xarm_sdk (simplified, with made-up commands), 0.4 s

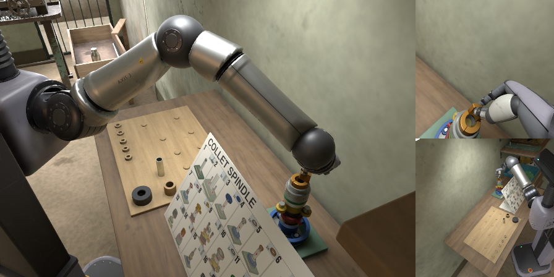R 228 -647 241, 23 26 -94, 76 -65 0, 0, tips 12 30 105, 14 46 106, 6 37 55, -8 35 49. Base. Camera -314 -621 730, 72 30 -62, 38 -93 -1
arm.set_servo_cartesian([227.7, -647.2, 241.1, 180.0, -20.1, 49.1])
arm.set_gripper_position(0)
arm.move_thumb(12.4, 30.4, 104.9)
arm.move_index(13.5, 45.8, 106.2)
arm.move_middle(5.7, 36.8, 54.6)
arm.move_ring(-8.3, 34.9, 49.0)
base.move(0.0, 0.0, 0.0)

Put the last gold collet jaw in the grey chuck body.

arm.set_servo_cartesian([227.5, -647.6, 218.2, 180.0, -20.2, 49.2])
arm.move_thumb(13.5, 41.1, 101.8)
arm.move_index(15.3, 34.8, 102.4)
arm.move_middle(5.7, 36.7, 55.2)
arm.move_ring(-8.3, 34.9, 48.9)
